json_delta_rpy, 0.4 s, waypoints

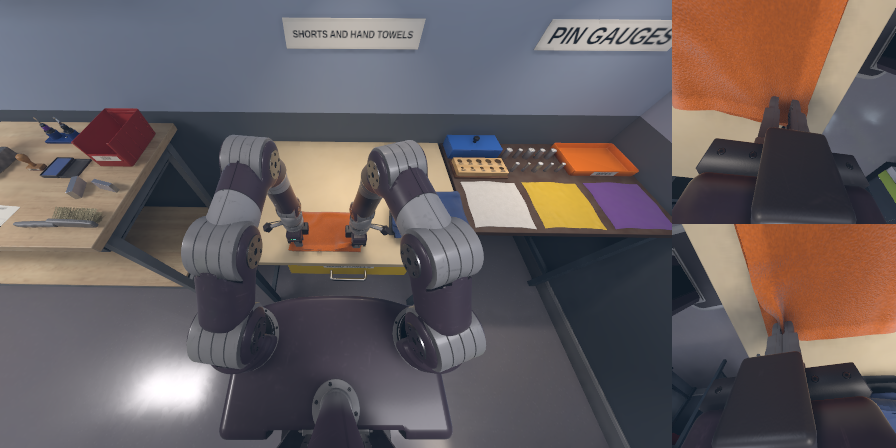R 403 -79 820, 0 0 -100, 100 0 0, 4. L 415 141 821, 1 -1 -100, -100 -1 -1, 16. Base. Head 0 58. Camera 12 0 1592, 53 0 -85, 0 -100 0

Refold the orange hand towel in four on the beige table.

{"right": {"position": {"x": 0.0, "y": -0.3, "z": -0.5}, "rotation": {"roll": 0.0, "pitch": 0.1, "yaw": -0.2}, "grip": 0.00}, "left": {"position": {"x": -0.1, "y": 4.1, "z": 0.1}, "rotation": {"roll": 0.2, "pitch": 0.0, "yaw": 0.0}}}
